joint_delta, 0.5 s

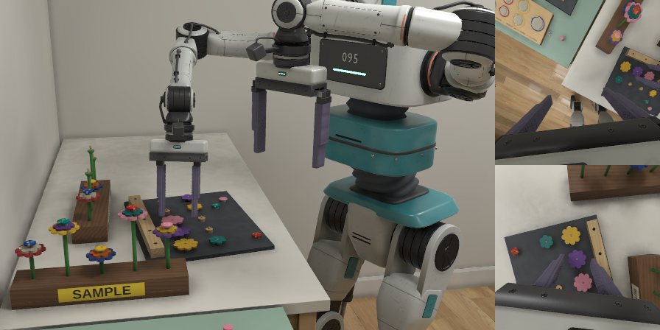R joints 97 43 -114 99 91 -58 8, 505 -182 72, 14 16 -98, 74 -68 0, 64. L joints 112 33 -96 95 -71 95 -108, 460 138 281, 0 0 -100, 17 -99 0, 128. Torso joints 380. Camera 1198 937 602, -60 -74 -30, -78 62 1

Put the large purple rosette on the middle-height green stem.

R460489493481471531505500
